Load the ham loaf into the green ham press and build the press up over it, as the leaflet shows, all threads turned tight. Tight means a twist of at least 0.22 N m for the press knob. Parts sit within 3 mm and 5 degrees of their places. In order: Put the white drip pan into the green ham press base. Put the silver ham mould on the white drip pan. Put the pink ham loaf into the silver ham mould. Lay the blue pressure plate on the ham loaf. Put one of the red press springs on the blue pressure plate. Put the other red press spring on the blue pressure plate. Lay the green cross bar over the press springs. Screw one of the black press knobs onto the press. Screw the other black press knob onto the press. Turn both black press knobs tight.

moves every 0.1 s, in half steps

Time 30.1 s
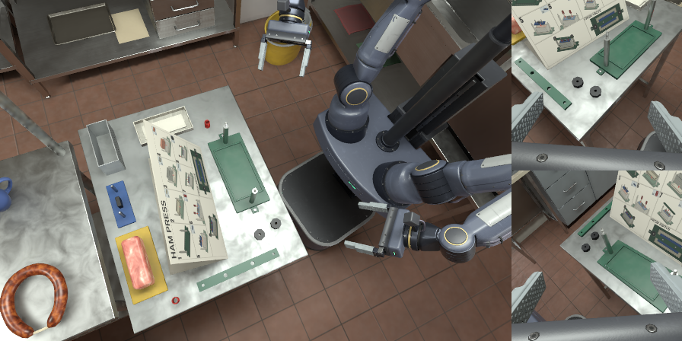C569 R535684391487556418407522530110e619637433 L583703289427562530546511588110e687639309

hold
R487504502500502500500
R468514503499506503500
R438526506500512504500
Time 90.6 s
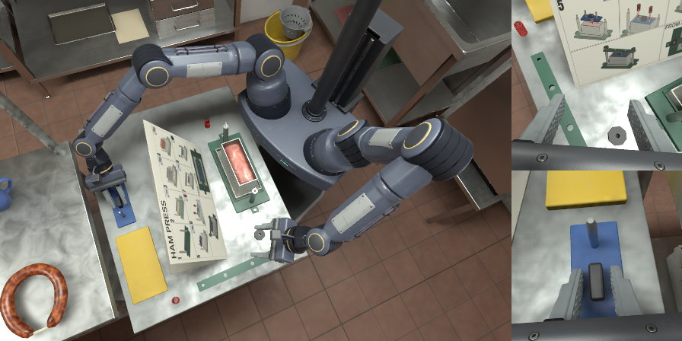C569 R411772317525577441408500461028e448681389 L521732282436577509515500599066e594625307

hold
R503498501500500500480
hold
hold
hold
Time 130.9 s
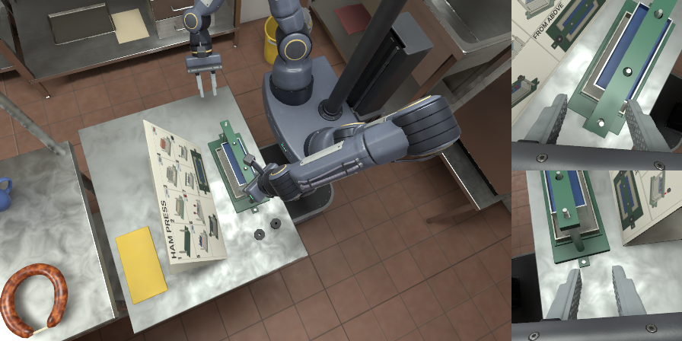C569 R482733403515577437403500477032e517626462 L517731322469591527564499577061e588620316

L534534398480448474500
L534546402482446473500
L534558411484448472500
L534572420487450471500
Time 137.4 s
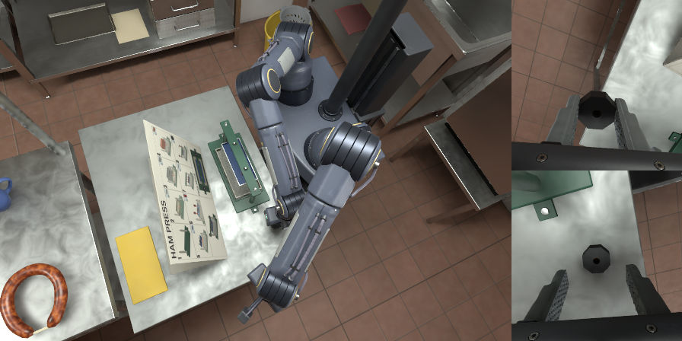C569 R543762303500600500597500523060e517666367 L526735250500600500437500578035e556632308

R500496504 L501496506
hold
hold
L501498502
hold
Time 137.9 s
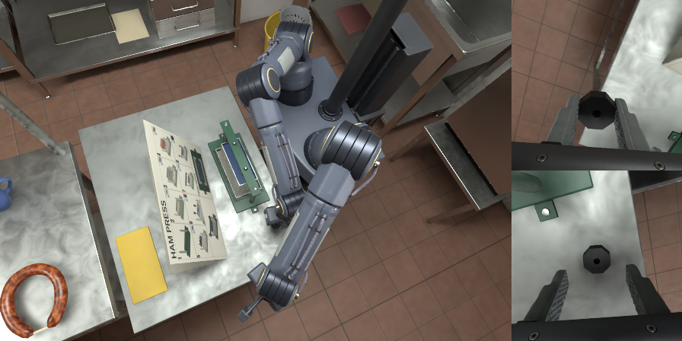C569 R543762303500600500597500523060e517666367 L526734250500600500437500578035e556632309

R501510502
R499526503
R499542503500500500487
R501550502
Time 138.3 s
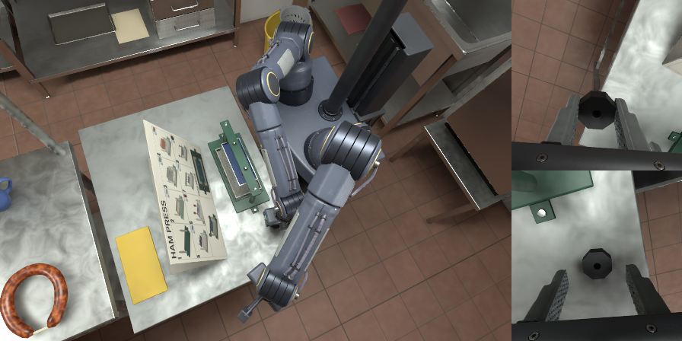C569 R543767303500600500597500523060e517669366 L526734250500600500437500578035e556632308

R502550504
R502536504
R501520502
R501508502
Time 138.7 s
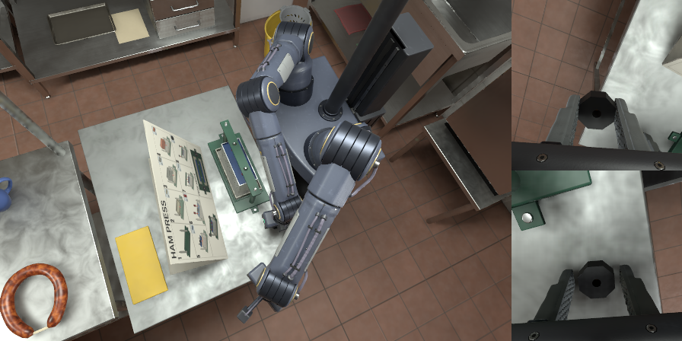C569 R543775303500600500597500523047e518674364 L526734250500600500437500578035e556632309

hold
hold
R499498503500502500481
hold
hold
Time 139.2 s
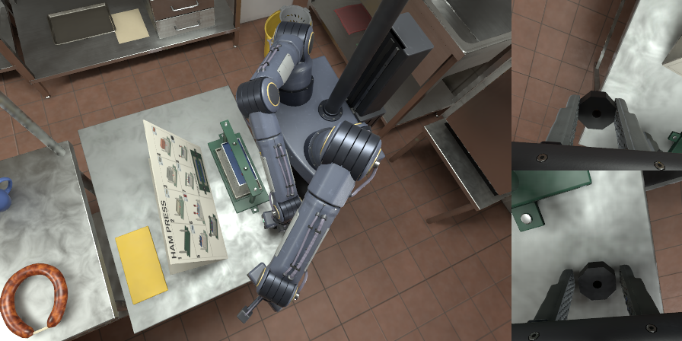C569 R543776303500600500598500522047e518674364 L526734250500600500437500578035e556632309

hold
hold
hold
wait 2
R501484502
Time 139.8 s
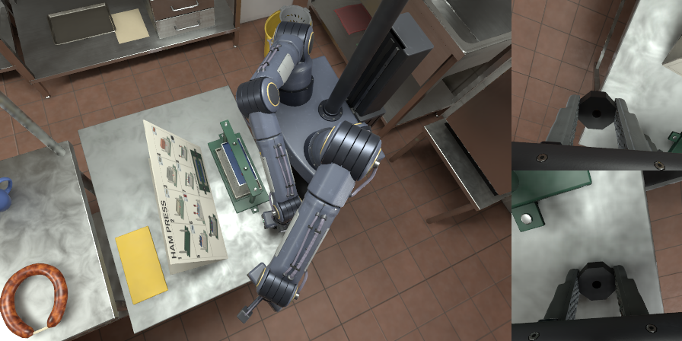C569 R543775303500600500598500522034e518674364 L526734250500600500437500578035e556632309

R500466504500496500500
R500450518500482500500
R502440535500466500500
R501432555500448500500
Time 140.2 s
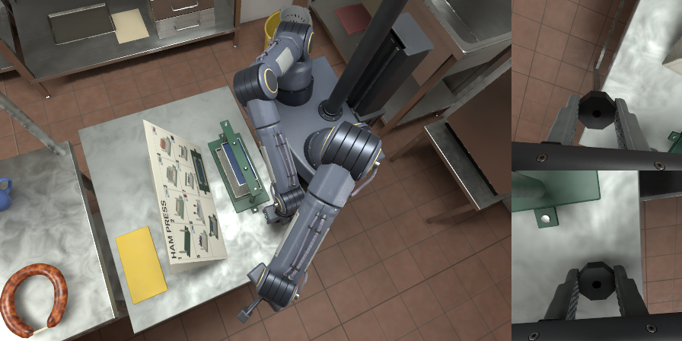C569 R543764308500600500592500539034e516667368 L526734250500600500437499578035e556632309

R500430572500438500500e460444554
R495432579500432500500e453450562
R489436581500428500500 L501498506
R484440580502424499500 L500502522
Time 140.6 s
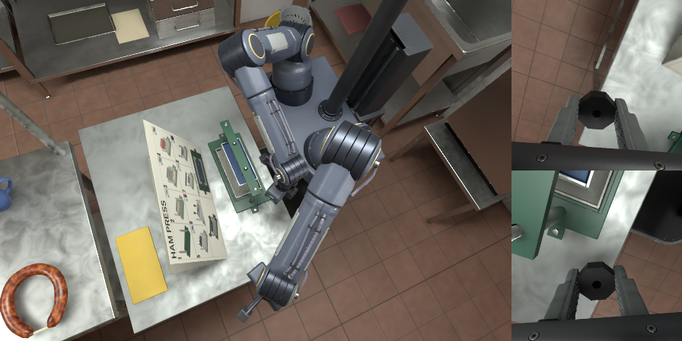C569 R541750324500600499560501580034e506655381 L526735251500600500437500578035e556632309

R480442577503426501500 L496504545
R475446575501426502500 L489496577
R470450573500424500500 L488486605e513468561
R465452573502424499500 L486478623e502466589
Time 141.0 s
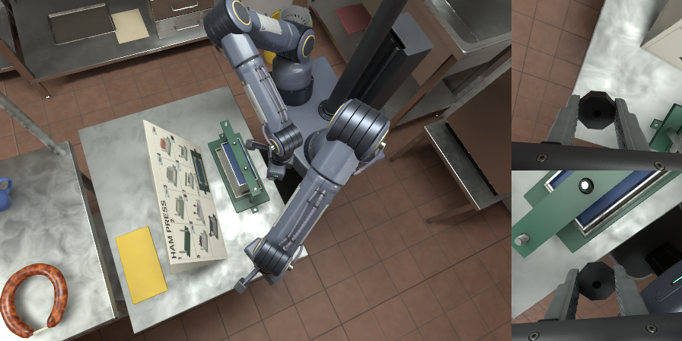C569 R535739340500600499508501600034e497648397 L524734269499600500437500578035e559627317

R462452571502422499500e455494583 L485476631e494472608
R457454571500422500500e458498586 L489474633e494480622
R454458568500424500500 L493476633e495490632
R450460565500426500500 L497478631e497500640
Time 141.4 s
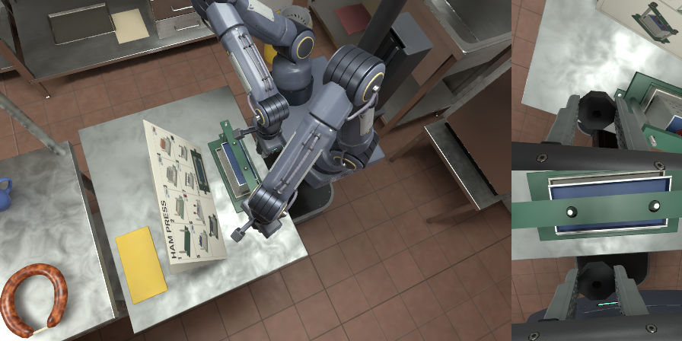C569 R525730354500600499453501588034e488646416 L522729297500600500437500578035e558622343

R446464565501424502500 L497482629e500514648
R440468568501424502500 L500490621e503528644
R436472568502424499500 L504500606e502538629
R430480566502426499500 L504514570e491538589
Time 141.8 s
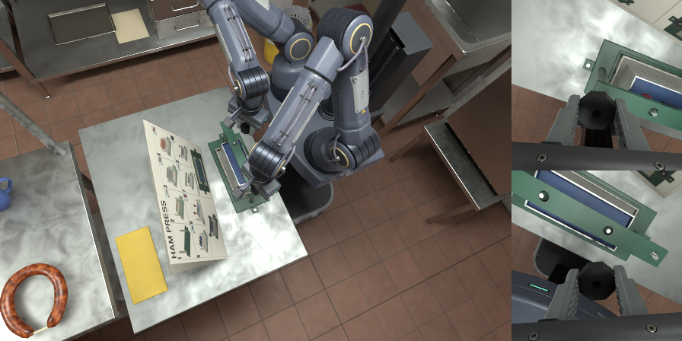C569 R511723369500600500413501550034e483648437 L522728321500600500437500578035e559627373

R427492564501430502500 L505524536e480532550
R434514556501438502500 L504518512502500499500
R448532544501448502500 L504506503
R471540528500464500500 L502500499
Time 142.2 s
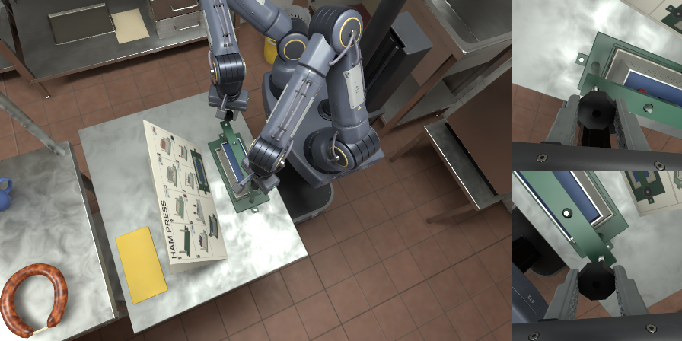C569 R498727380500600500400500510034e480655454 L522731323500600500437500578035e556631380

R490536512500478500500
R499520503
hold
hold
hold
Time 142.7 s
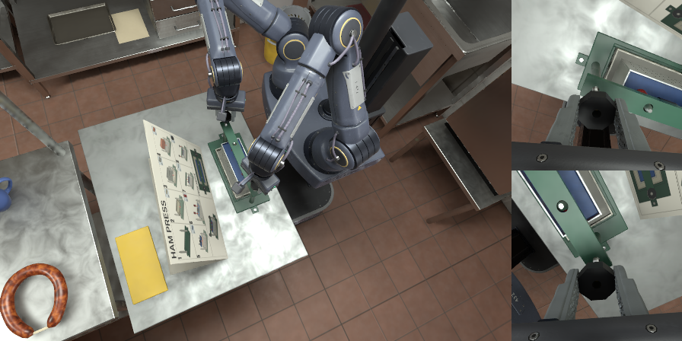C569 R497731381500600500400500504034e479659455 L522731323500600500437500578035e556631380

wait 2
R504498498 L504500498
hold
R504500498
hold
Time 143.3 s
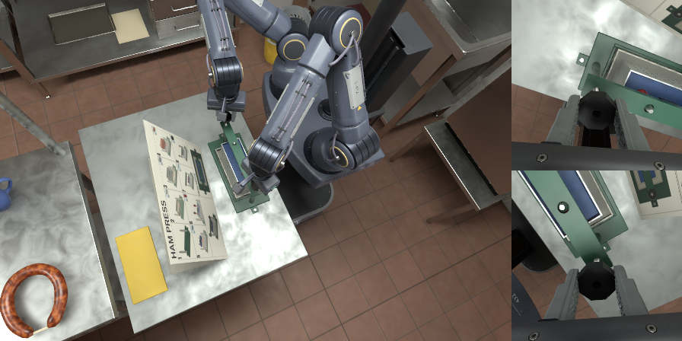C569 R497731380500600500400500504034e479659455 L522731323500600500437500578035e556631380

L502498499
L502500499
R502502499 L504504498
R504508498 L503508496
R504510498 L503508496
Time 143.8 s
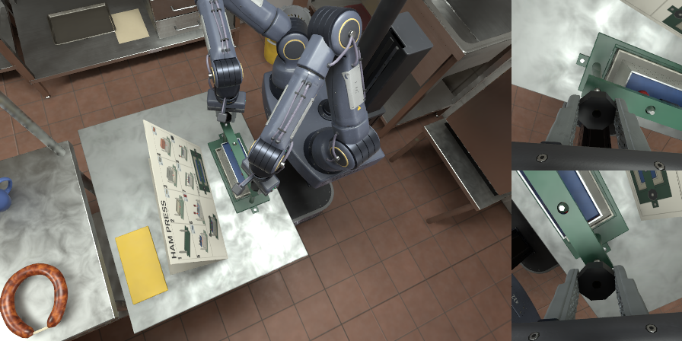C569 R498732380500600500400500504034e478659454 L522732323500600500437500578035e555631379

R502510499 L502508499
R502508499 L503510501
R502508499 L503510501
R502510499 L502510499
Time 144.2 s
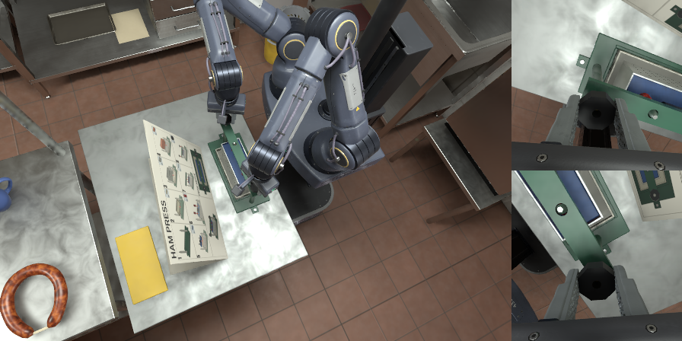C569 R497734380500600500400500504034e478660454 L522734323500600500437500578035e554631378

R502510499 L502510499
R503510501 L502510499
R503508501 L502508499
R503508501 L503508501
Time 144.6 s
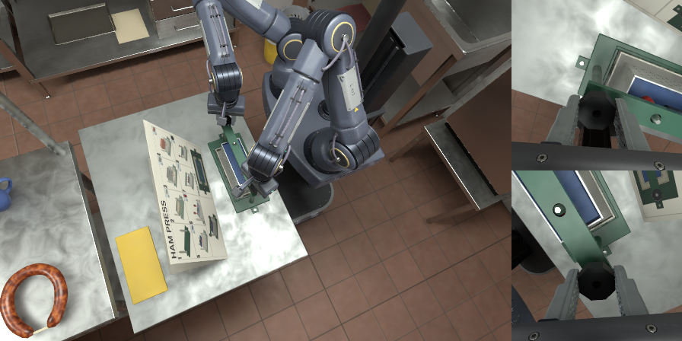C569 R497737380500600500400500504034e477661453 L522737322500600500437500578035e552632378

R504510498 L503510501
R502496499 L502498499
hold
L503500501
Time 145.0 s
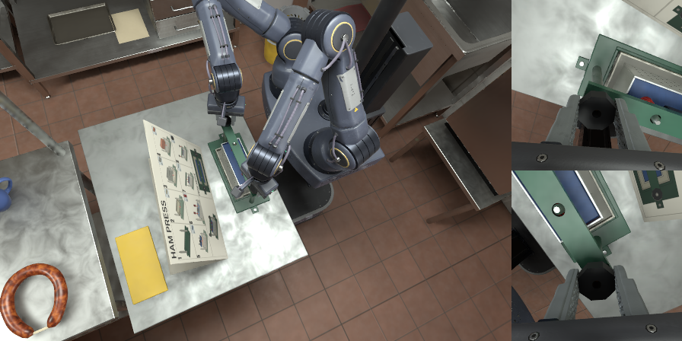C569 R497737380500600500400500504034e477661453 L522737322500600500437500578035e552632378

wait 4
L502500499
hold
L504500498
hold
L504500500
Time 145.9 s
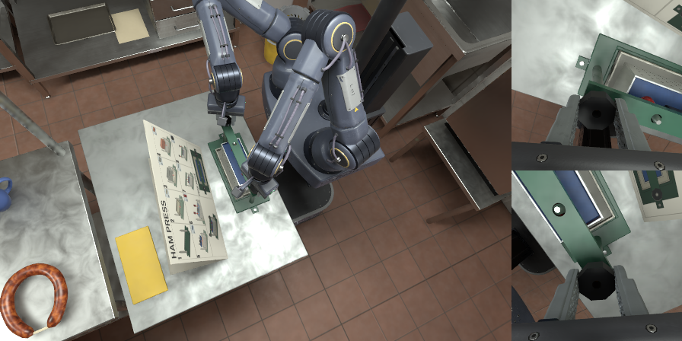C569 R497737380500600500400500504034e477661453 L522737322500600500437500578035e552632377

L505500502
L504500503
L501500502
hold
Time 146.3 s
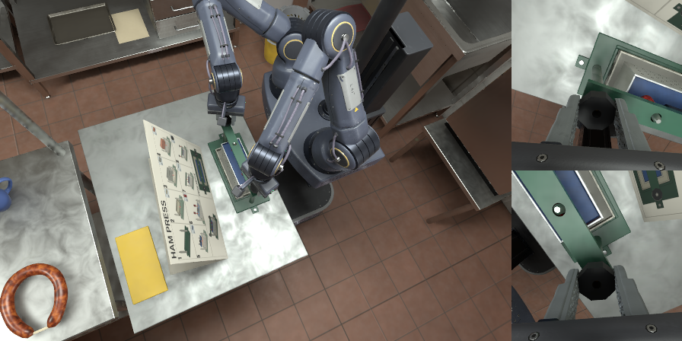C569 R497737380500600500400500504034e477661453 L522737323500600500437500578035e553632378

L500500500
L499500498
hold
L501498497
hold
L504498498
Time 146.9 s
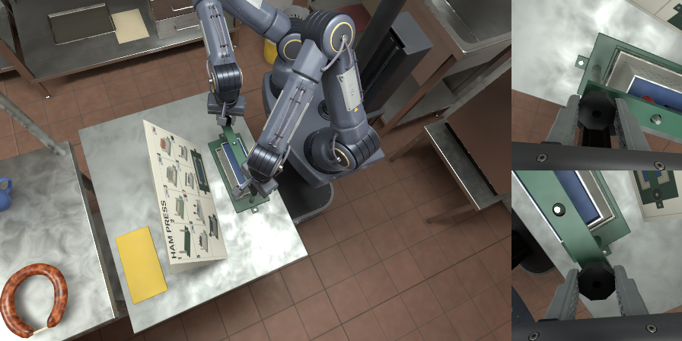C569 R497737380500600500400500504034e477661453 L522737323500600501437500578035e552632378

hold
hold
hold
R504502498 L502502499
R504506498 L502506499
